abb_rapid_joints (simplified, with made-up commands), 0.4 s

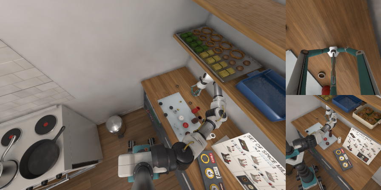R joints 70 61 -59 41 -106 90 -72, 579 -632 20, 0 0 -100, -65 -76 0, 30, tips 0 -22 199, 18 11 199, -18 11 200. Torso joints 363. Base. Camera 69 -19 1010, 48 -4 -88, -10 -100 -1
MoveAbsJ [69.9,60.5,-58.7,41.2,-106.4,89.5,-72.0], v10, fine, tool0;
g_MoveTo 30.1;
Set_thumb [0.0,-21.7,199.3];
Set_index [18.5,10.6,199.4];
Set_middle [-18.4,10.8,199.5];
Set_torso [363.0];
Set_base [0.0,0.0,0.0];

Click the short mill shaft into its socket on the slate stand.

MoveAbsJ [69.8,60.7,-58.7,41.5,-106.3,89.5,-71.9], v10, fine, tool0;
g_MoveTo 20.9;
Set_thumb [0.0,-16.7,199.3];
Set_index [14.5,8.6,199.4];
Set_middle [-14.2,7.7,199.6];
Set_base [-0.1,-0.1,0.0];
